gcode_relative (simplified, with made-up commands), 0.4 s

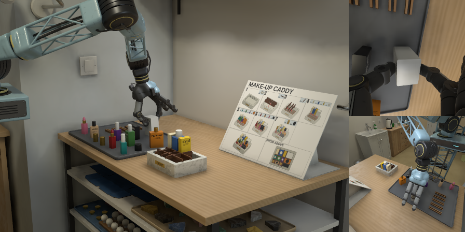R 730 78 78, 24 4 -97, 96 16 24, 37, tips 0 -33 176, 30 111 168, 0 28 178, -30 113 166. Camera -156 -1680 544, 48 85 -22, 87 -50 -1

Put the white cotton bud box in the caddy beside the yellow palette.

G91 G1 X-0.7 Y-1.7 Z17.6 A0.0 B0.0 C0.0 S22.5
M100 (index) 0.0 -3.2 2.1
M100 (ring) 0.0 -10.0 5.8
